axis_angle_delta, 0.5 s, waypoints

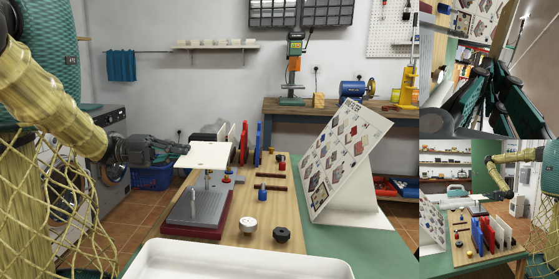R 618 -219 1023, 100 -2 1, -1 -3 100, 3. Base. Camera 794 -948 1266, -14 95 -27, 99 14 0

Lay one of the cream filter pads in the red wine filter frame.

position: -0.3 -3.8 -1.7; rotation: -0.40 -0.31 -0.86 2.8; gripper: 0.0
base: 0.0 0.0 0.0
